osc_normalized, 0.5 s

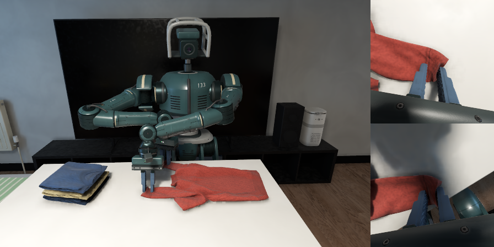R 266 -112 864, 1 0 -100, -41 -91 -1, 17. L 473 -168 866, 28 -2 -96, -8 -100 0, 19. Base. Camera 1196 -48 1373, -94 3 -33, 3 100 -1

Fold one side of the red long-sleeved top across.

[-0.002, 0.001, 0.005, -0.010, 0.000, 0.000, 0.80, 0.001, 0.000, 0.001, 0.000, 0.008, 0.000, 0.80, 0.000, 0.000, 0.000]
